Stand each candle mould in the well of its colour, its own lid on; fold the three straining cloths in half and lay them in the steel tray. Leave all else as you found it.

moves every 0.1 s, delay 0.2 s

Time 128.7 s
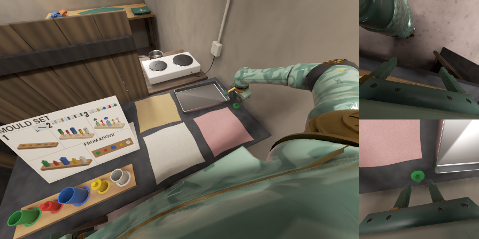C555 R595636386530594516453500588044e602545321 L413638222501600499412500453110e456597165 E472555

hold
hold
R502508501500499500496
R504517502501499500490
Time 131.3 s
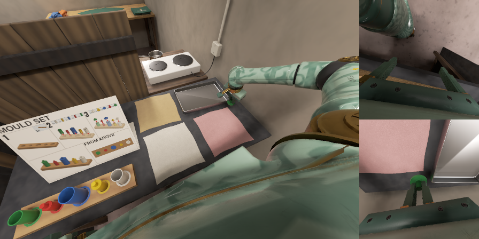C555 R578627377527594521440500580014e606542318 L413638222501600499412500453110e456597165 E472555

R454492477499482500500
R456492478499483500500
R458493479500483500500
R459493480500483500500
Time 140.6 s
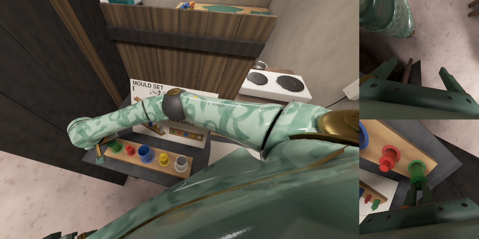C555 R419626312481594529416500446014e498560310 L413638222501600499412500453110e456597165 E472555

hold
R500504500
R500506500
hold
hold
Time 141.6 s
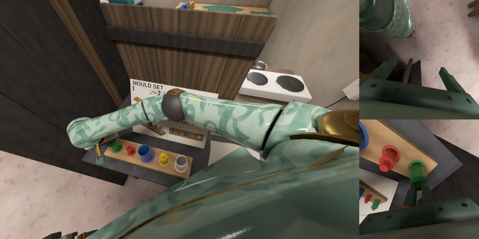C555 R419626312481594530416500446014e498560309 L413638222501600499412500453110e456597165 E472555

R500499500500500500516
R500497500
R501495500500500500504
R501485500
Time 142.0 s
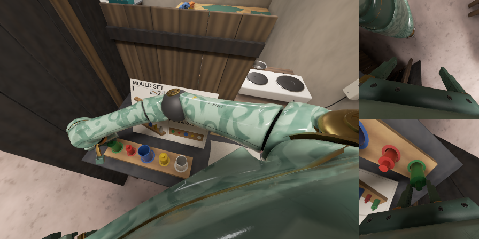C555 R419626312481594530416501446036e498560309 L413638222501600499412500453110e456597165 E472555

R500475500
R500473500
R501477500
R500486500
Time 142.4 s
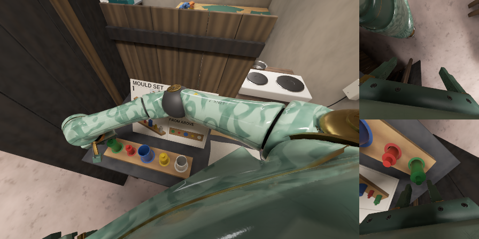C555 R419620312481594530416500446040e499557311 L413638222501600499412500453110e456597165 E472555

R500495500500500500503
hold
hold
hold
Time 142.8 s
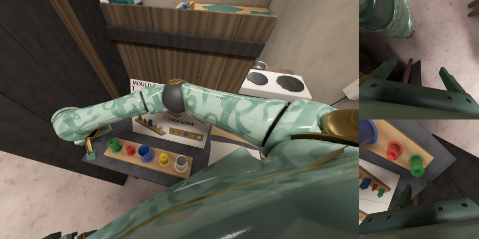C555 R419614312481594530416500446041e499554313 L413638222501600499412500453110e456597165 E472555

hold
R507495502500499500500
R515489504500498500500
R524482508500498501500e522489524
R531478510500497501500e528485529
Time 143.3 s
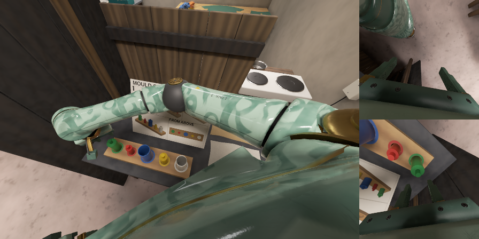C555 R420613312481594530416500445043e500554314 L414638222501600499412501453110e456597165 E472555

R538474513500496500500e534484530
R541472514501496500500
R542471515501495500500
R543472515501495500500
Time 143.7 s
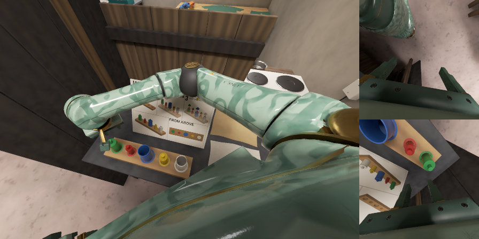C555 R432604316478593529419499442043e511548325 L413638222501600499412501453110e456597165 E472555

R543472517500495500500
R543473518500495500500
R543474518501494500500
R543474518501494500500
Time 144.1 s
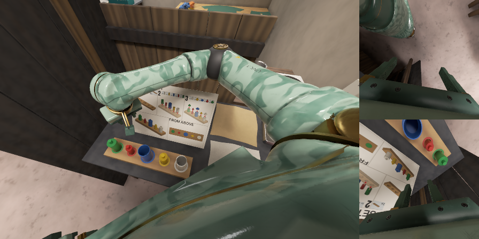C555 R450592323474592529424499436043e530541336 L413638222501600499412501453110e456597165 E472555

R543474519501494500500
R544473519501494500500
R544475519501494500500
R544476519501494500500e552495493
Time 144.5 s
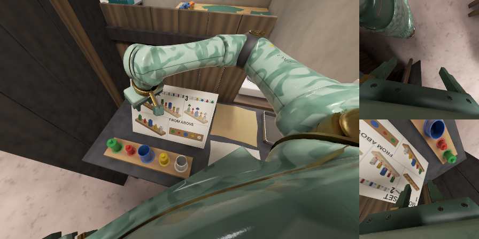C555 R468580331471591528430499429043e552535340 L413638222501600499412501453110e456597165 E472555

R544479520501494500500
R545482521500494500500
R546485522500494501500
R547489523501493501500
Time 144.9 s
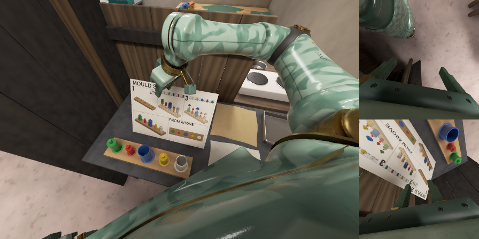C555 R487570339468591527436500423043e574533337 L413638222501600499412501453110e456597165 E472555

R548494524501493501500
R547497524501493501500
R547499524501494501500
R547499524501494501500
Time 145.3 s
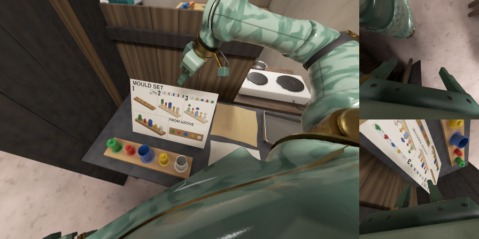C555 R507565348463590524445499417043e596533327 L413638222501600499412501453110e456597165 E472555

R548500524501493501500
R547502524501493501500
R546509523501493501500
R542517522501494501500
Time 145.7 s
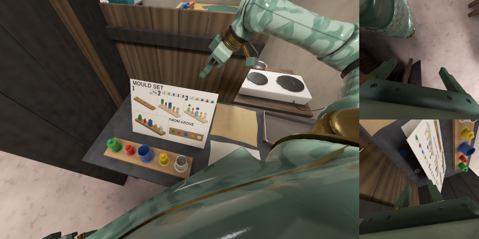C555 R527565358459589521453499412043e612532314 L413638222501600499412501453110e456597165 E472555

R536527521501494500500
R530537518501495500500
R522545514501496501500
R514549511501497501500
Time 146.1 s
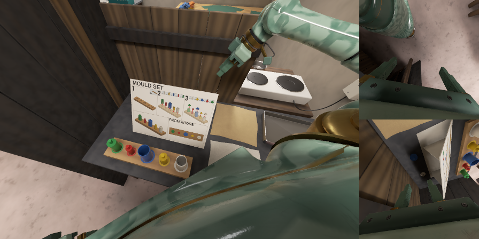C555 R545572368456588517462499407043e618530306 L413638222501600499412500453110e456597165 E472555

R507552509501498501500
R500552508501498501500
R492551508
R485550508501499500500
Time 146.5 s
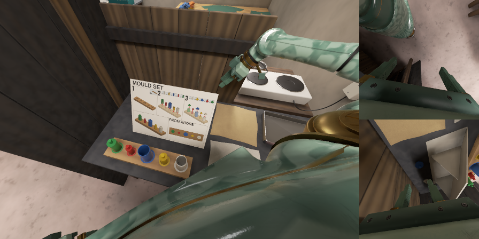C555 R552593373454587515467499406043e618533306 L413638222501600499412500453110e456597165 E472555

R476547507e480519521
R468544506
R463539506
R461537504
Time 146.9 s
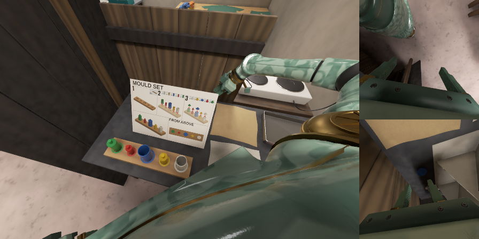C555 R547614376453587515469499405043e611541313 L413638222501600499412500453110e456597165 E472555

R464531504
R470525503
R478517502
R485511501
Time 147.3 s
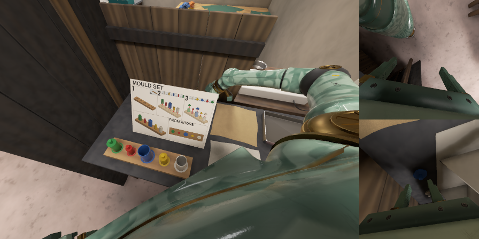C555 R532630379453587515469499405043e600550321 L413638221501600499412500453110e456597165 E472555

R492505500
hold
hold
hold
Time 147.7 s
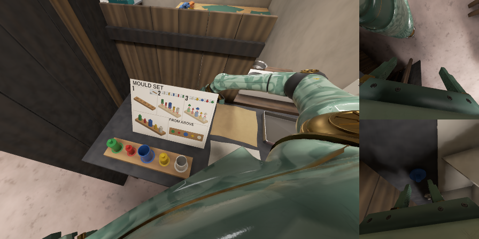C555 R526635380453587515469500405043e594554324 L413638221501600499412500453110e456597165 E472555

R500500500
hold
R497503501
R494506503500499501497
R491510504
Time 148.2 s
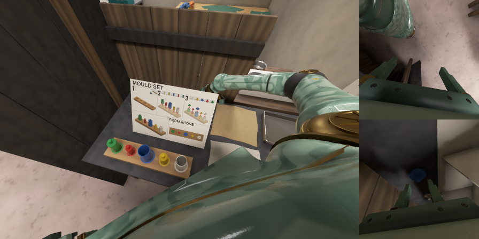C555 R526636380453587515469500405043e594554324 L413638222501600499412500453110e456597165 E472555

R489514505501500500496
R491516504
R494517503
R497513502
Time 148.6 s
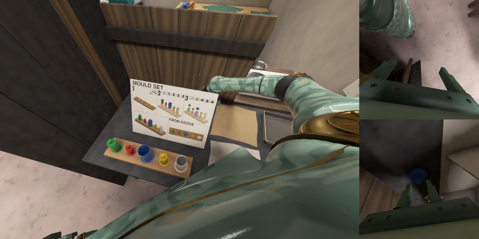C555 R522641382452587515470500405036e590558325 L413638222501600499412500453110e456597165 E472555

R499509500
hold
R500501500500500501500
hold
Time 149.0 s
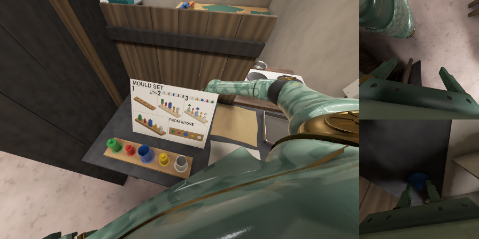C555 R521646382452587515469500405036e586562326 L413638222501600499412500453110e456597165 E472555

R500500499500500500500
hold
hold
R500499500500500500464
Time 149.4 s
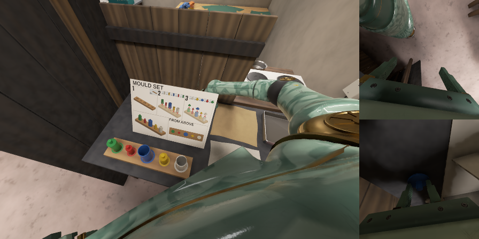C555 R520646382452586515469500405036e586562325 L413638221501600499412500453110e456597165 E472555

hold
hold
hold
hold
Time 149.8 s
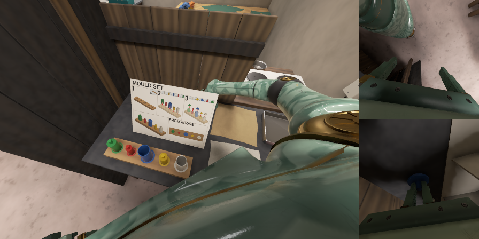C555 R520646382452586515469500405014e586562325 L413638222501600499412500453110e456597165 E472555

hold
R503492499
R507482498
R514472497
R520466496
R528462494
